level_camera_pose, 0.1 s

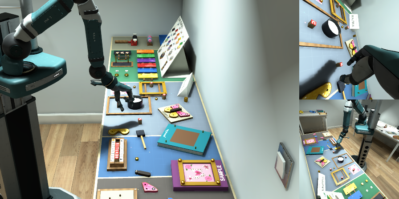R -98 912 1572, 22 94 -28, 78 0 62, 22, tips 15 21 125, 15 72 125, 6 44 74. Base. Camera 1017, 1 48 87, 100 -1 0
R475728643522594472578500562022t500500500i500500500m500500500 B500500500

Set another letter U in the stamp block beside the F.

R472728660527593476567500575022
